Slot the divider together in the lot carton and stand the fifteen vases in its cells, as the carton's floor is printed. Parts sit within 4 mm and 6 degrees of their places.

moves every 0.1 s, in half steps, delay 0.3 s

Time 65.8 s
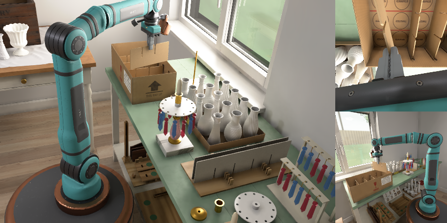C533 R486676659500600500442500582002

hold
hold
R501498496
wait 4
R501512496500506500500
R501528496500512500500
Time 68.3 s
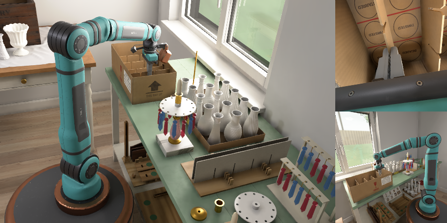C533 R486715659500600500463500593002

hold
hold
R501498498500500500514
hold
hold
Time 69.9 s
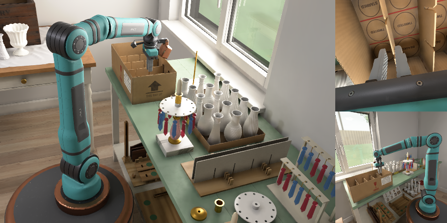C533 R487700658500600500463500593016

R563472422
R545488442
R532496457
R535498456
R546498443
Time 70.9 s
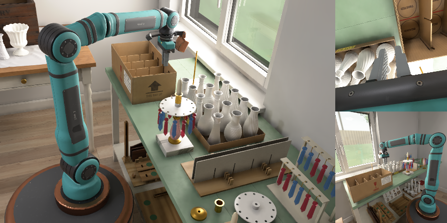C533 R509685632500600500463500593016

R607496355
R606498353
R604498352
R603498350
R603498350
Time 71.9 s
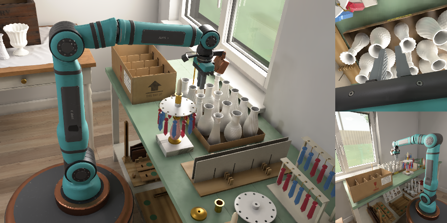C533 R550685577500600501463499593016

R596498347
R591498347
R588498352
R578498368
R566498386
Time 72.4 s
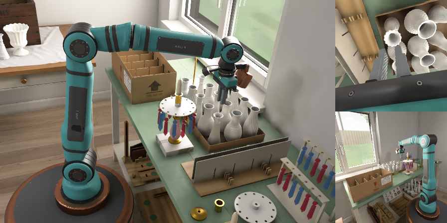C533 R569685547500600501462499593016

R550498415
R533498440
R518498466
hold
hold
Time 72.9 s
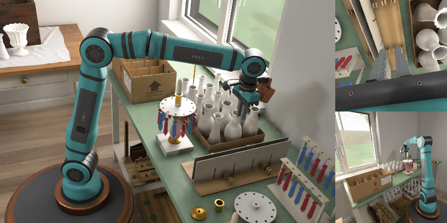C533 R583685524500600501462499593016

hold
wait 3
R497496503
hold
hold
hold
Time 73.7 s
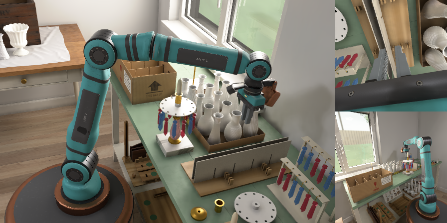C533 R585685521500600500462500593016

hold
R500512494500500500495
R505532483
R513564464
R519592449
R520608446
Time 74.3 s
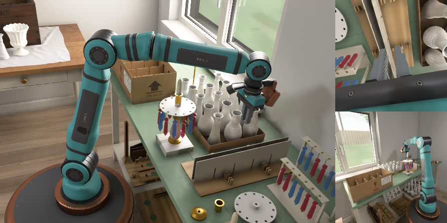C533 R585687520500600500462500593011

R519610449
R512600466
R505584483
R500566494
R498548499
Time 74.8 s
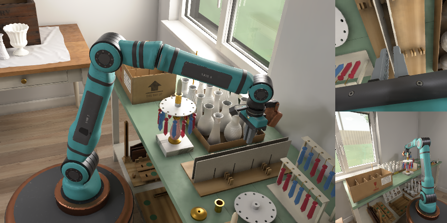C533 R589707511499600500462500593011

R498528499
R497514501
hold
hold
hold
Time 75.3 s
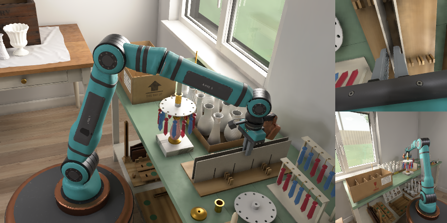C533 R590717510500600500462500593011

R498496499501500498489
hold
hold
hold
hold
hold
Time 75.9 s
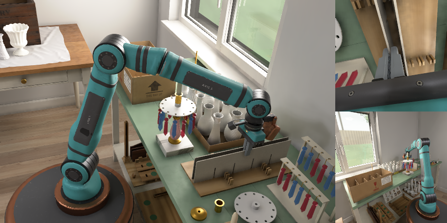C533 R590717510500600500462500593002

R497480501
R497460501
R497430501
R497408501
R497378501
R497356503500498500500
R491338511500480500500
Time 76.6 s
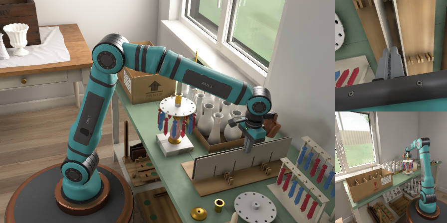C533 R590711510500600500462500593002

R483338525500460500500
R463360560500438500500
R445392595500424500500
R431430624499416502500
R423460638499416502500
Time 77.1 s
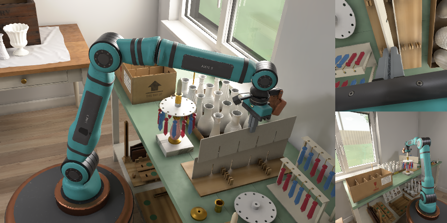C533 R589683512501600500451500587002

R419482645500414500500
R418492650500414500500
R416496652502412499500
R415498653501410502500
R414500653503410501500
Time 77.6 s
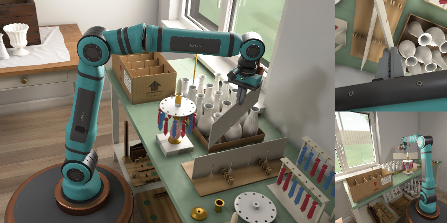C533 R576671536500600499412501548002

R415500654502416502500
R416500655502436500500
R416500655502460500500
R415500654
R414500655
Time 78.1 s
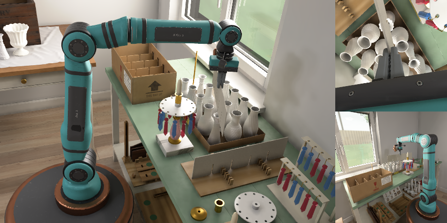C533 R560671566500600499400500491002

R414498653
R412500655
R413500653
R412500653
R410500652
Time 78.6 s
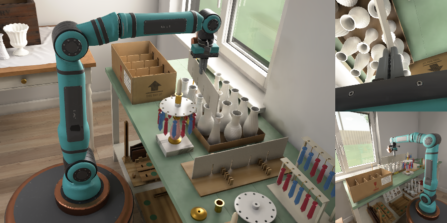C533 R544671596501600499402501478002

R410500652
R409500652
R407500649
R405500649
R406500647
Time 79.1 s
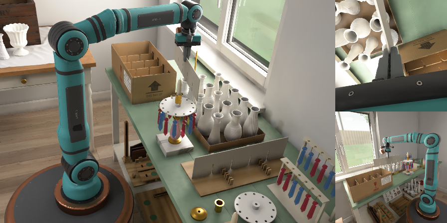C533 R527671626501600500402501478002

R404500646
R404500646
R400500644
R398500643
R397500639
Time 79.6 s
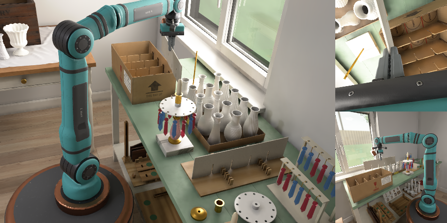C533 R509671655501600500402501478002

R399500631
R411506615
R423514595
R447522564
R469528536
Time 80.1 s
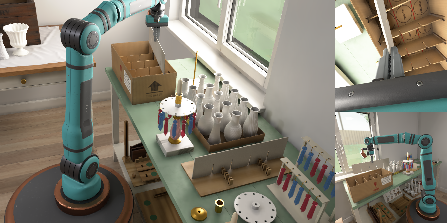C533 R489671682501600500402501478002

R487522513
R495512503500500500500
hold
hold
hold
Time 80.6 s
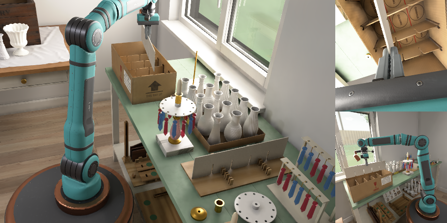C533 R481676692500600500402500478002

hold
hold
hold
R501496496
R501496494
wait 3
R498512498500496500500
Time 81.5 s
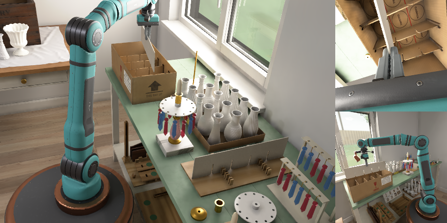C533 R481676692501600500402500478002

R498528498500492500500
R498544498502486502500
R499552496501480502500
R501556496502478501500
R499558496500480500500
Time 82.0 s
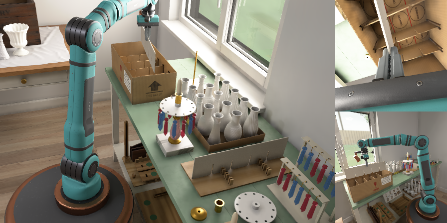C533 R481679692501600500403500476002

R499560497
R499562497500492500500
R501564498
R499566497
R499568497
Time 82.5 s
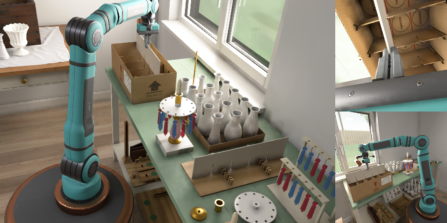C533 R481690692500600500406500465002

R499570497
R499570497
R501570498
R501566498
R501558498
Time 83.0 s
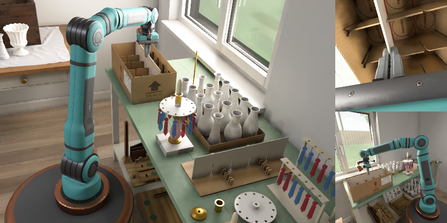C533 R481704692500600500407500464002

R500544496
R499530497
R499516497
hold
hold
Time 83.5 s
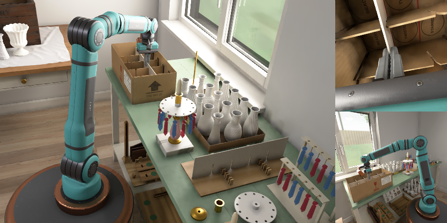C533 R481716692500600500407500463002

hold
R499500497500500500514
hold
hold
hold
R499486497
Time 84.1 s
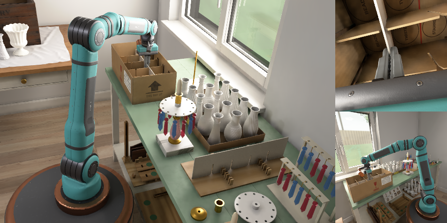C533 R481718692500600500407500463015

R501470498
R501438498500502500500
R500400496500508500500
R505370487501516498500
R517356468501524498500
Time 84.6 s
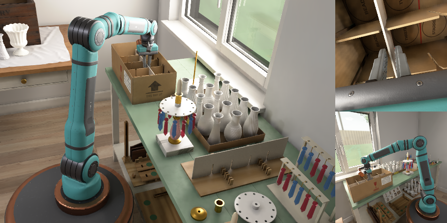C533 R481716692500600500407500463016

R537368437500532500500
R558394403500536500500
R575428375500538500500
R584458359500538500500
R589478352500538500500
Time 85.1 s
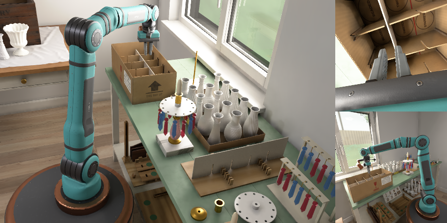C533 R484693687500600500403500476016

R591490349500538500500
R591496349500538500500
R591498349500538498500
R591500348498538498500
R591500346498536498500
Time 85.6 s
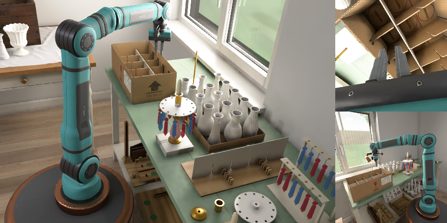C533 R501685660499600500400499502016

R592500346498536498500
R592498349500536498500
R592500349500538498500
R591500348497538499500
R593500347497538499500
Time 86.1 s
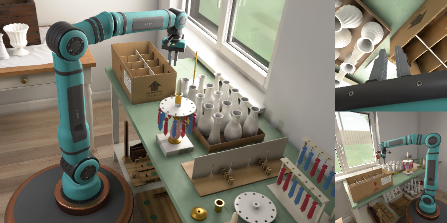C533 R519685631500600501404499527016

R593498347497538499500
R592498348499538498500
R592498348499538498500
R591500348499538498500
R592500350497538500500
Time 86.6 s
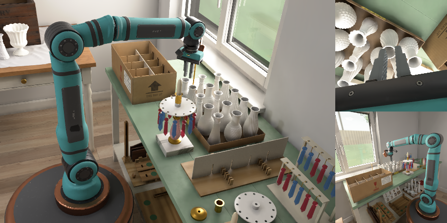C533 R537685602500600501414499551016

R592500349497536500500
R593500348497536500500
R592500348499536499500
R593500349499538499500
R590500351498538499500
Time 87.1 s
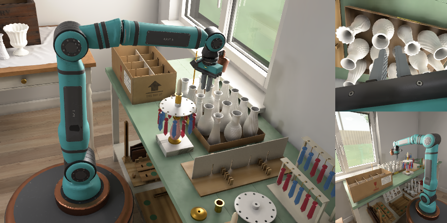C533 R555685573500600501430499571016

R590500353498538499500
R582500362498534499500
R571500379498530499500
R557500404498522499500
R541500431498516499500
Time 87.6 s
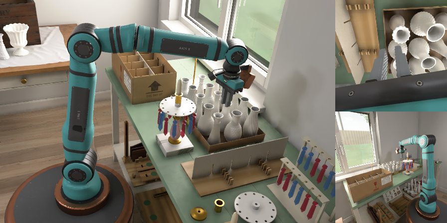C533 R573685544500600501450499587016

R527498455
hold
R504498491498502499500
hold
hold
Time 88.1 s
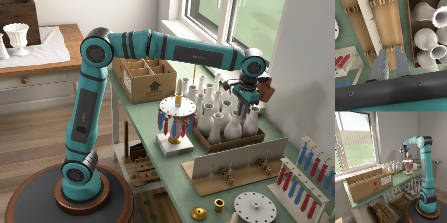C533 R583686527500600501462499592016

hold
hold
hold
R497496503
R496496505
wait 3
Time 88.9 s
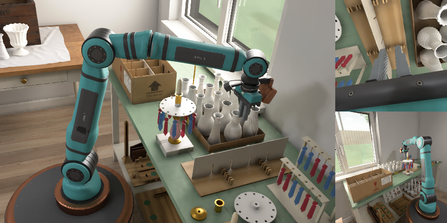C533 R583686527500600500462500593016

R501512492
R506532481
R513564462
R519592447
R521608444
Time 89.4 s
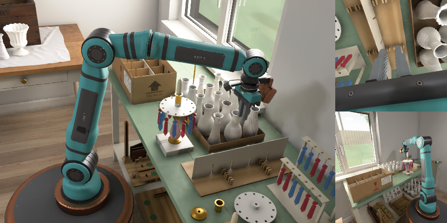C533 R583686527500600500462500593016

R519610447
R510600465
R503586482
R499566493
R498548499
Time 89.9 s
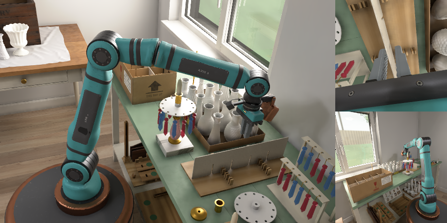C533 R587705517500600500463500593016

R498528499
hold
hold
hold
R497498501500500500484
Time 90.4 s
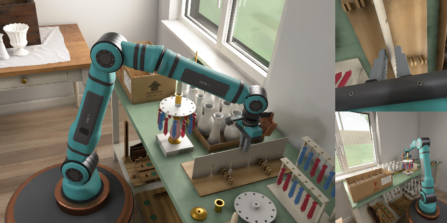C533 R588717516500600500462500593016

hold
hold
hold
hold
hold
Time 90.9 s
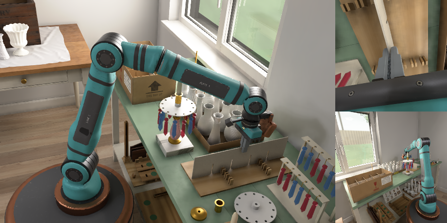C533 R588717515500600500462500593002

R497480501
R497460501
R498430499
R498406499
R498376499
R497354503500496500500
R491338511500480500500
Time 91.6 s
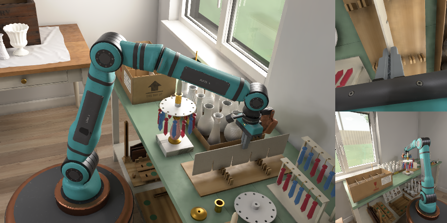C533 R588709515500600500462500593002

R482338527500460500500
R464362563500438500500
R446392598500424500500
R430430626500416500500
R422460639500414500500
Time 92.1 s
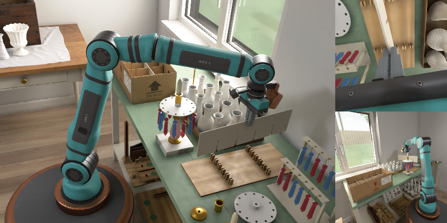C533 R586681519500600500448500585002

R419482645501414501500
R417494649501412502500
R414498653501412502500
R413498654500410500500
R414498655502412499500
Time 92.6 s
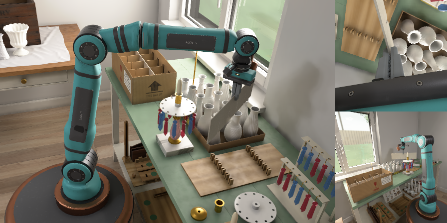C533 R572672545500600499410500543002

R415500656502416500500
R413500655502436502500
R414500657502460502500
R412500656
R412500654
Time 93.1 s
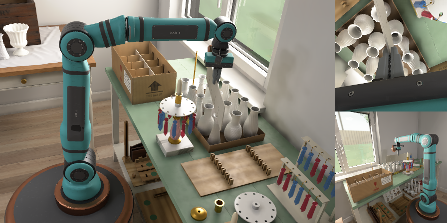C533 R556671575501600499401501487002

R410500653502498500500
R409500652
R405500651
R403500649
R400500646
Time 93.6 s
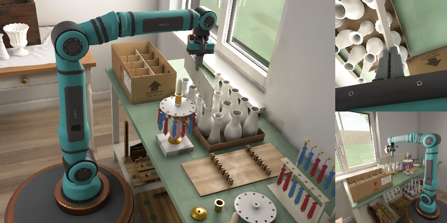C533 R539671605500600499402500478002

R398500643
R394500642
R391500639
R385500636
R382500631
